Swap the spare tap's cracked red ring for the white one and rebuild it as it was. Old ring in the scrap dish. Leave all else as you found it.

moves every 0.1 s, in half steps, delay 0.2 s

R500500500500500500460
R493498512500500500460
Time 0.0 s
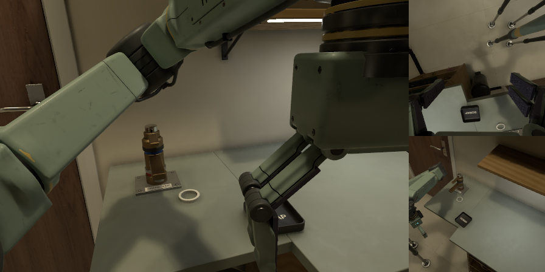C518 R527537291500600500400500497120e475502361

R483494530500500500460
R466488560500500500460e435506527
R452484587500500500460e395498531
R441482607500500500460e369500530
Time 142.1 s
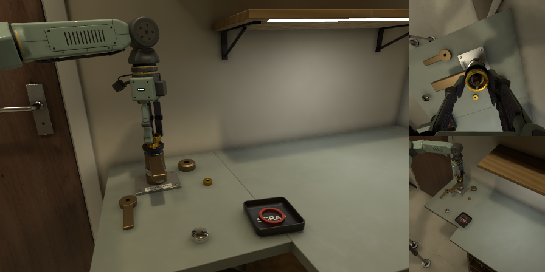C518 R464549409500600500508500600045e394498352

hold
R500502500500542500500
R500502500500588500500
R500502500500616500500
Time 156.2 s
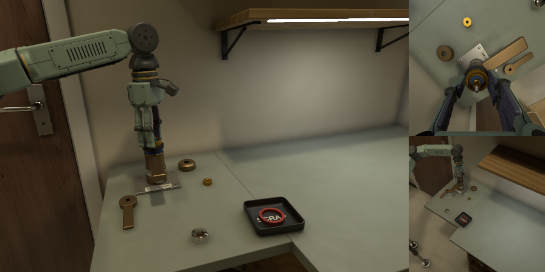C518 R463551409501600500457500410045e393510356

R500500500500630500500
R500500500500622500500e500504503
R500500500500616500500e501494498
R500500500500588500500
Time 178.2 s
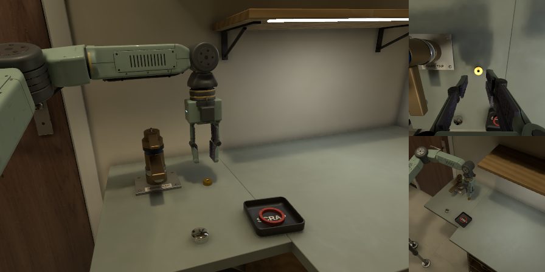C518 R499566404500600499596501528037e417505366

R500522500
hold
hold
hold
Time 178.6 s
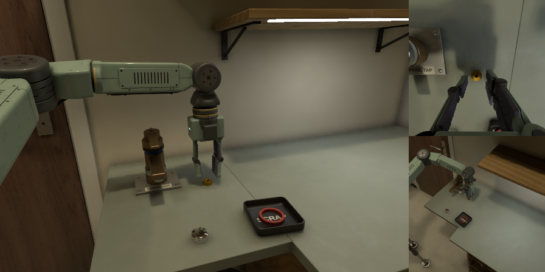C518 R499574404500600500596500528037e417510367

R500510500
R500518500
R500524500
R500522500500500500494
R500518500
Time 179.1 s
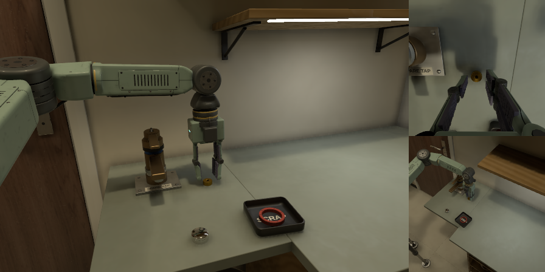C518 R499576404500600500596500528037e417511368

R500510500
hold
hold
R500500500500500500489
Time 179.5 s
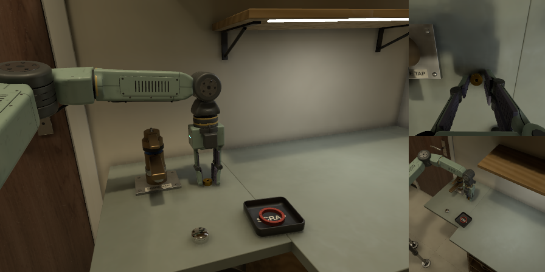C518 R499580404500600500596500528031e417513368

hold
hold
hold
hold
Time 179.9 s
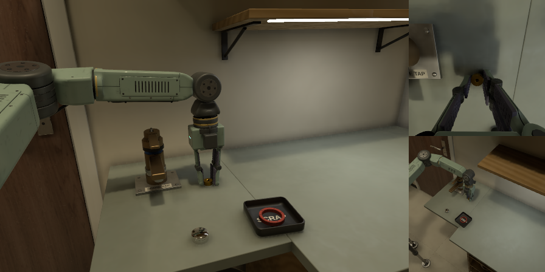C518 R499580404500600500596500528024e417513368

R500500500500500500496
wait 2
R499478502500494500500
R497452500500486500500
R489414501500462500500
R476392501500440500500e488446477
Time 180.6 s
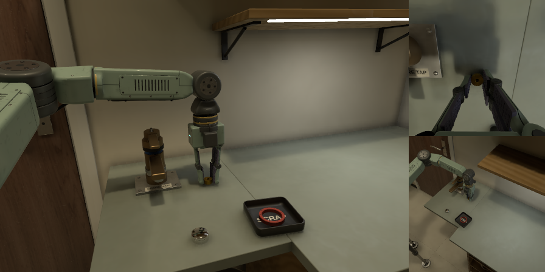C518 R499577404500600500595500530024e417512368

R458382504500424500500e475462477
R440384508500416500500e466462472
R422396511500414500500e457464467
R409410511499416502500e452472467
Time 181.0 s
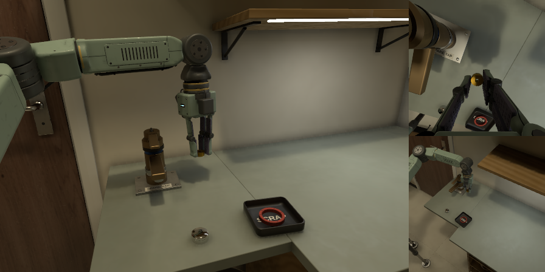C518 R493556405501600500573499568024e414503364

R399428513499420502500e446476461
R393444514499424502500
R414472510499446502500
R442496507500470500500
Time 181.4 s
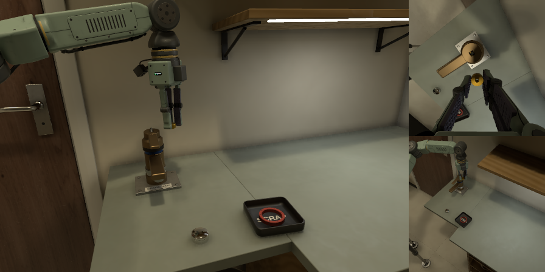C518 R474538407500600500523500597024e404497357

R472506506
hold
R500500500
hold
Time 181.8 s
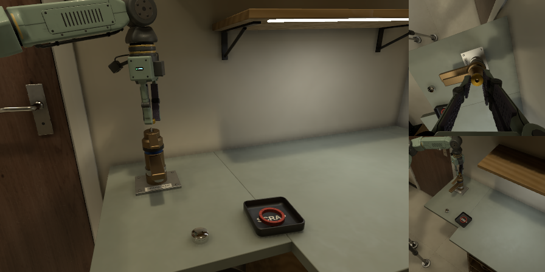C518 R463536409501600500504500600024e396494351

R501502498
R501508498
R501516498
R500520500
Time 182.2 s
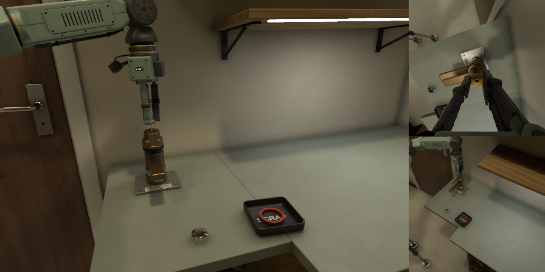C518 R464537409500600500504500600024e396494351

R500520500
R500516500
R500510500
hold
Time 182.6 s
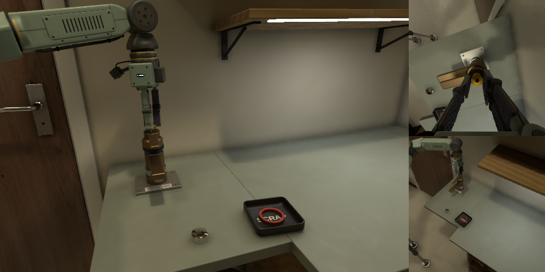C518 R464541409500600500504500600024e396495351

hold
R500502500500542500500
R500502500500586500500
R500502500499616502500
R500502500500624500500e498540519
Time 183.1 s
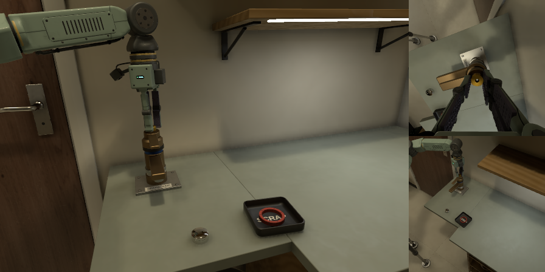C518 R464541409500600500513500599024e395497352

R500502500500628500500
R502502501500628500500
R502502501500630500500e501514506
R502502501500626500500e500506503
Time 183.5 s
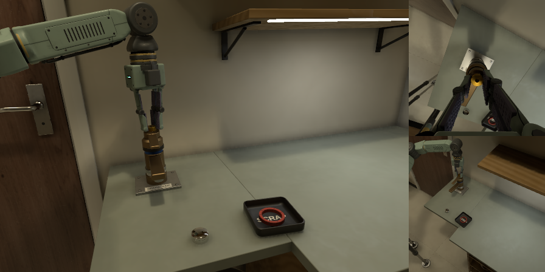C518 R463541408500600500582500557024e395503355

R502502501500628500500
R502502501500630500500e502498501
R503502500499628502500
R503502500499628502500e501494498
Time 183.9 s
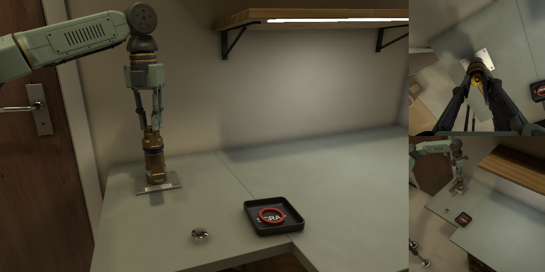C518 R463541409500600500595500470024e395507356

R503502500498630499500e502498501
R503502500498630499500
R503502500500626500500e500500500
R503502500500628500500
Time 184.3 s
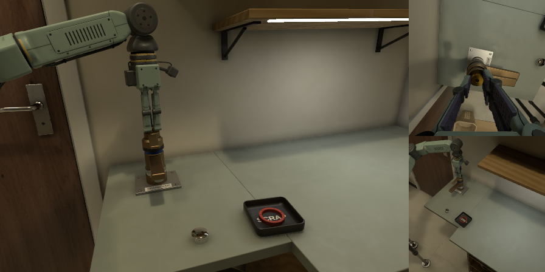C518 R463541409500600500535500406024e395505356

R503502497500628500500e500500500
R501502498499630502500e501496498
R501500498499628502500
R501500498497624500500e501496498
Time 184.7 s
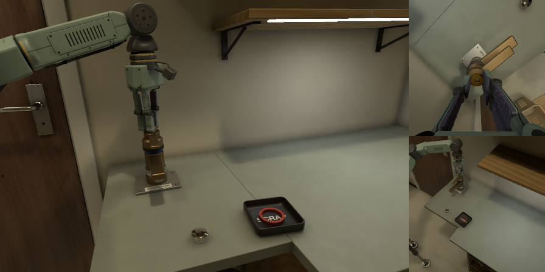C518 R463541409500600501449501414024e395506356

R501500498497620500500
R501500498500606500500
R501500498500566500500
R500500497500528500500
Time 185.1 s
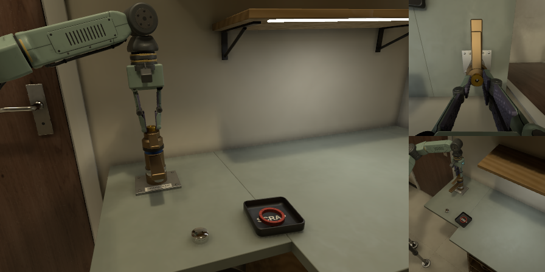C518 R464541409500600500401500485024e395506356

hold
hold
R500500500500500500500
hold
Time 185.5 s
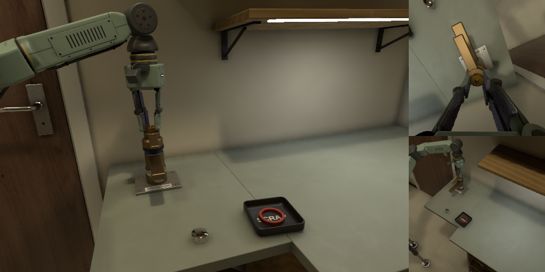C518 R464541409500600500401500515024e395508357

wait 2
R500500500500500500510
R500500500500498500505
Re499486494
R498500499
R498500499500498500500
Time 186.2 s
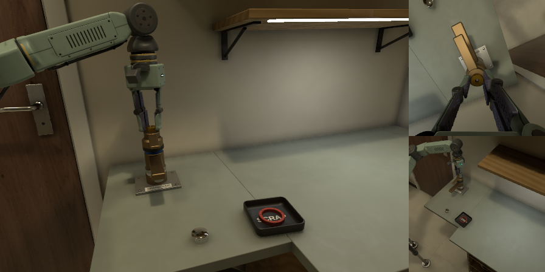C518 R464541409500600500401500515030e395508357

R500500500500476500500e502478491
R502500501500446500500
R500498500500412500500
R500500500500390500500e501482493
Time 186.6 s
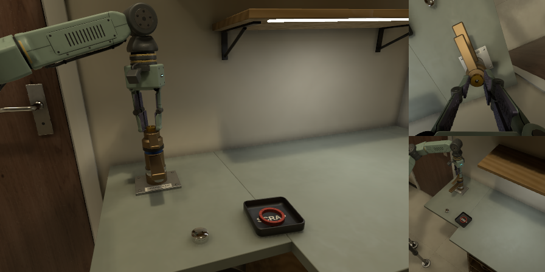C518 R464542409500600500400500509029e395505355

R498500499500378500500
R500500500501374498500
R500500500501372498500e501474486
R500500500500374500500e501492496
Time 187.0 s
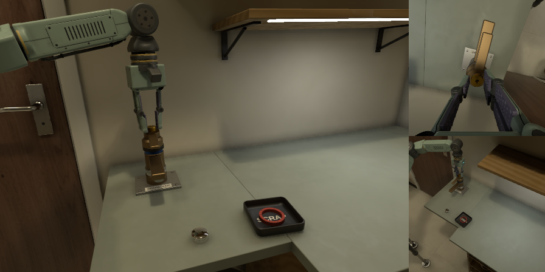C518 R464541409500600500419500442029e395500353

R500500500500372500500e500502500
R500500500500370500500e499502502
R500500500500372500500e500500500
R500500500500370500500e500500500
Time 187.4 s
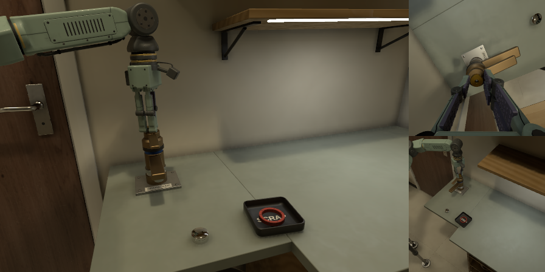C518 R464541409500600500495500400029e395497352

R500500500500372500500e500502500
R500500500500374500500e498500499
R500500500500372500500e497504500
R500500500502372501500
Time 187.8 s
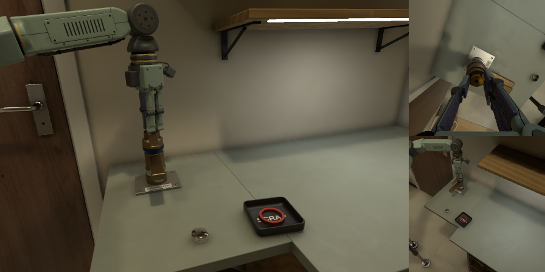C518 R464541409500600500575500434029e395497352

R500500500502372501500e500496497
R500498500502372501500e498500499
R500500500501374498500e497510503
R500500500500374500500
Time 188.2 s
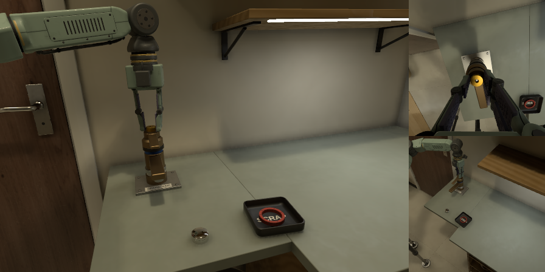C518 R464541409499600500598501519029e396496351

R500500500500390500500e499506502
R500500500500410500500
R500502500501436498500e499502502
R500500500500456500492
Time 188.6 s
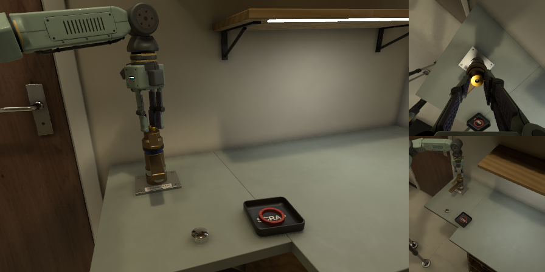C518 R463541409500600500550500587029e396496351

R500498500500478500500
R500500500500492500500
hold
R500500500500502500500
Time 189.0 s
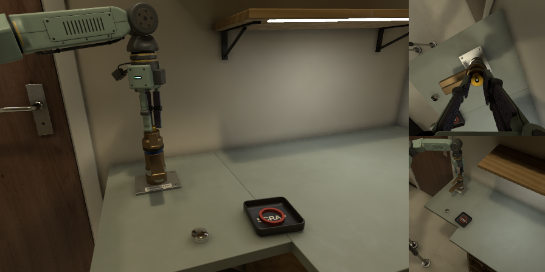C518 R464541409500600500519500598024e396496351

R500500500500534500495
R500500500500576500500
R500500500500608500500
R500500500500620500500
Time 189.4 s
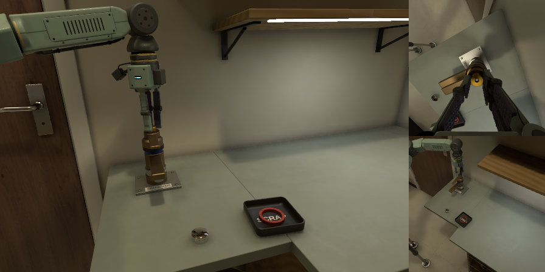C518 R464541409500600500525500597024e395496352

R500500500500626500500
R500500500500628500500
R500500500500630500500
R500500500500626500500e501510506
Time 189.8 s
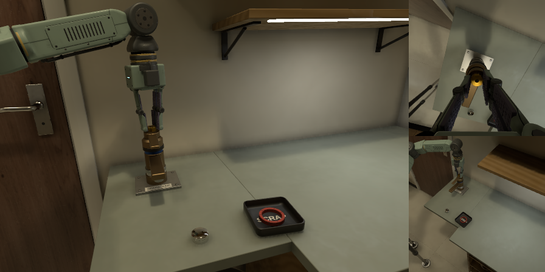C518 R464541409500600500587500549024e395503354

R502500501499626502500
R502500501499630502500e503496500
R502500501500630500500e501496498
R500500500500628500500
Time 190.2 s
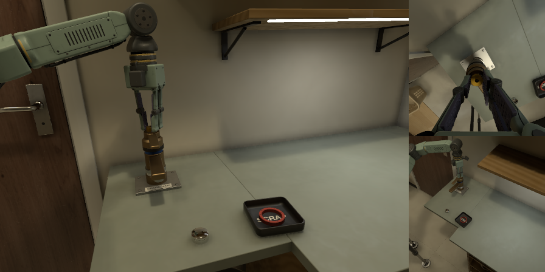C518 R463541409500600500593500462024e395506356

R502500501500628500500e500498500
R503500500500630500500
R503500500500630500500e501488496
R501500498498630499500
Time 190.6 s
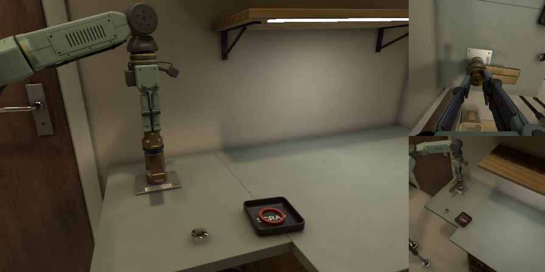C518 R463541409500600500528500404024e395506356

R501500498500628500500e500502500
R501500498500628500500e500498500
R501500498499628502500
R501500498499628502500e501494498
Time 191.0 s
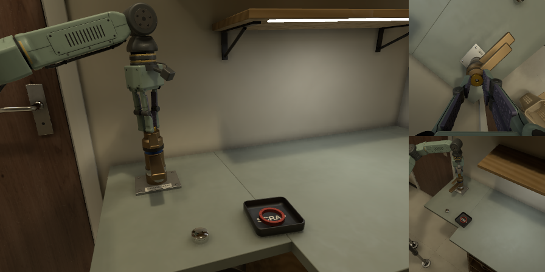C518 R463541409500600500441500419024e395507356

R501500498499620502500e501494498
R501500498499610502500
R501500498499576502500
R501500498500534500500
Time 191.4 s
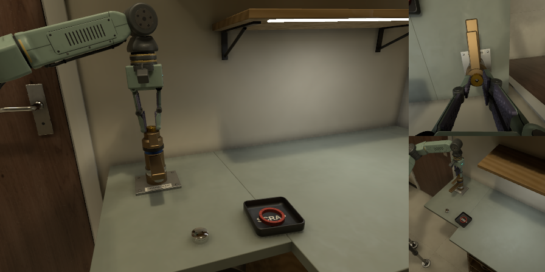C518 R463541409500600501400500494024e395506356

R501500498500508500500
hold
hold
R501500498498500499510
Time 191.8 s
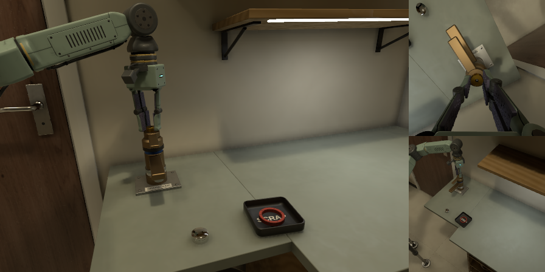C518 R464541409500600501404500528024e395508356

R500500500498500499505
hold
hold
R498500499500496500500
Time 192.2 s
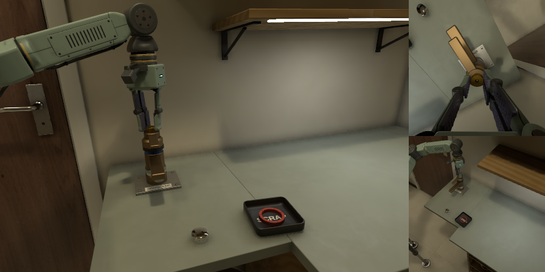C518 R464541409501600500404500529029e395508357

R500500500500470500500
R500500500500434500500
R500500500500402500500
R500500500500382500500
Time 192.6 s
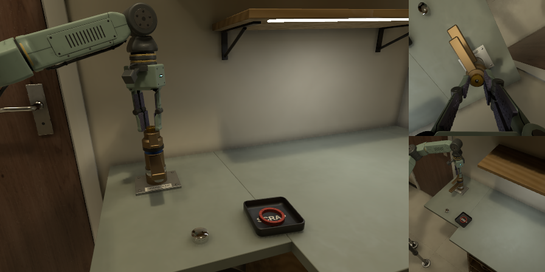C518 R464541409501600500402501521029e395507356

R500500500500376500500e503462484
R500500500500370500500
R498500499500374500500
R498500499500372500500e501486493
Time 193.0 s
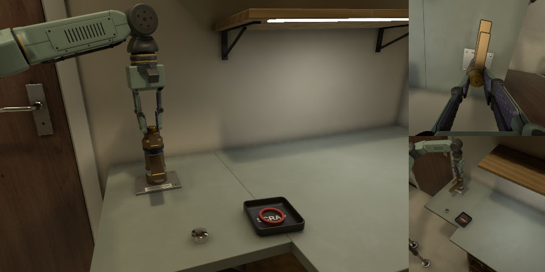C518 R464542409500600500415500447029e395502354

R500500500500374500500
R502500501500372500500e500504503
R500498500500372500500e500500500
R500500500501372498500e497510503
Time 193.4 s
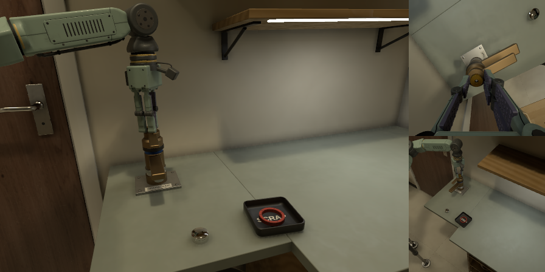C518 R464542409500600500488500401029e395497352

R499500502502374501500
R500500500500374500500e500500500
R500500500500372500500e500498500
R500502500500374500500e497508503
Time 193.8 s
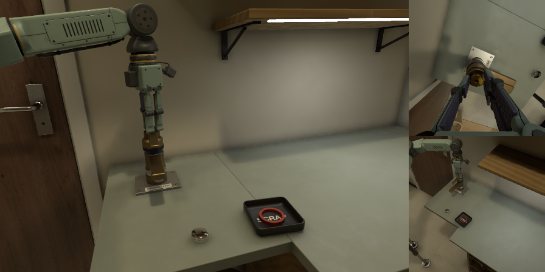C518 R463542409500600500570500429029e395497352

R500500500500372500500e501496498
R501498498500372500500e500500500
R500498500500372500500e500498500
R500500500500376500500e500506503
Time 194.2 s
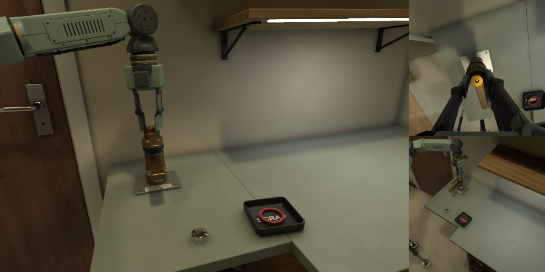C518 R464542409500600500599500511029e395497352

R500502500500382500500e500502500
R500500500500396500500
R500500500502422501500e501494498
R500500500502450501492e498514506
